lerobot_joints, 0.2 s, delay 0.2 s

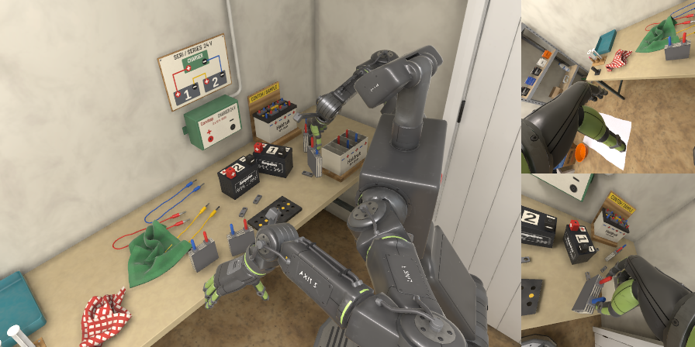R joints 116 71 -114 143 64 -104 120, 348 -320 243, 0 0 -100, 61 -79 0, 36, tips 15 11 125, 16 78 126, 6 46 62, -10 42 56, -22 42 51. L joints 60 118 -48 142 81 -64 52, 299 400 304, -1 1 -100, -96 -29 1, 96, tips 15 12 123, 21 -106 124, 4 -106 125, -13 -107 122, -28 -104 102. Torso joints 446. Base. Camera -21 816 1040, 37 -70 -61, -91 -40 -10
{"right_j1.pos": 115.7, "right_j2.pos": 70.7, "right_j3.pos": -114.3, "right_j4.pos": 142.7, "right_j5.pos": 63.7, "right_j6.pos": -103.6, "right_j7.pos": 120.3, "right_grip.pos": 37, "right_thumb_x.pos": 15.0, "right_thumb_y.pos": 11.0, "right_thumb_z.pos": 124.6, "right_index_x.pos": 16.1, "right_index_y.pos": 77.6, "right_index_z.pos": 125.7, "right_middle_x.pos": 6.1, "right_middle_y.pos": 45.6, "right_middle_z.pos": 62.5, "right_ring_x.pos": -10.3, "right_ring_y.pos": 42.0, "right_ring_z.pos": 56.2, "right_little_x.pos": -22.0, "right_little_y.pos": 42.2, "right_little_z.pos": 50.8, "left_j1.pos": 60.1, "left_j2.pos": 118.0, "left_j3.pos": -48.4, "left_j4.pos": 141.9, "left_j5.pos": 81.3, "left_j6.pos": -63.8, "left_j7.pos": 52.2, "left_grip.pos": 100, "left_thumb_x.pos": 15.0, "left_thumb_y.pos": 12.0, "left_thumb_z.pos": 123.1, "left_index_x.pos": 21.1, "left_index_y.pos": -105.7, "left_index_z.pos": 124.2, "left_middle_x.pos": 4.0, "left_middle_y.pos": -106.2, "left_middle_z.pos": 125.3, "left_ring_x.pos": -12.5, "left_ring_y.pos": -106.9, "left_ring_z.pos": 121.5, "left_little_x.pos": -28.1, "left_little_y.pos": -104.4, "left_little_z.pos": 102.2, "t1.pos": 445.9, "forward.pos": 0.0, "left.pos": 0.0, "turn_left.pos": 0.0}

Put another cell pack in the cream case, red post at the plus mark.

{"right_j1.pos": 124.8, "right_j2.pos": 87.3, "right_j3.pos": -106.5, "right_j4.pos": 141.2, "right_j5.pos": 68.1, "right_j6.pos": -102.9, "right_j7.pos": 89.7, "right_grip.pos": 21, "right_thumb_x.pos": 16.9, "right_thumb_y.pos": 37.5, "right_thumb_z.pos": 120.3, "right_index_x.pos": 17.9, "right_index_y.pos": 53.4, "right_index_z.pos": 120.4, "right_middle_x.pos": 6.1, "right_middle_y.pos": 45.6, "right_middle_z.pos": 62.4, "right_ring_x.pos": -10.5, "right_ring_y.pos": 42.2, "right_ring_z.pos": 56.1, "right_little_x.pos": -21.6, "right_little_y.pos": 42.2, "right_little_z.pos": 50.6, "left_j1.pos": 60.2, "left_j2.pos": 118.1, "left_j3.pos": -48.5, "left_j4.pos": 141.9, "left_j5.pos": 81.3, "left_j6.pos": -63.8, "left_j7.pos": 52.2, "left_grip.pos": 100, "left_thumb_x.pos": 15.0, "left_thumb_y.pos": 12.0, "left_thumb_z.pos": 123.1, "left_index_x.pos": 21.1, "left_index_y.pos": -105.6, "left_index_z.pos": 124.2, "left_middle_x.pos": 4.0, "left_middle_y.pos": -106.2, "left_middle_z.pos": 125.3, "left_ring_x.pos": -12.6, "left_ring_y.pos": -106.9, "left_ring_z.pos": 121.5, "left_little_x.pos": -28.2, "left_little_y.pos": -104.3, "left_little_z.pos": 102.2, "t1.pos": 446.3, "forward.pos": 0.0, "left.pos": 0.1, "turn_left.pos": 0.0}
